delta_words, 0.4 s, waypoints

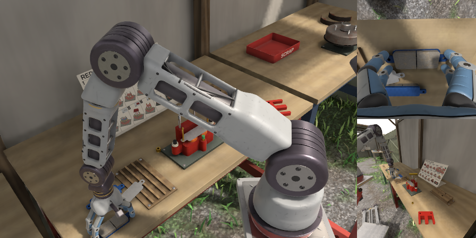R -258 911 653, -1 100 0, -74 -1 -67, 116, tips 19 -66 146, 18 66 146, -18 66 147, -18 -66 147. Base. Camera 1752, -3 61 79, 100 5 0

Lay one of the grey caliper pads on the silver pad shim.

R down 3 close 13t500508500i500492500m500493500r500507500 B500500500
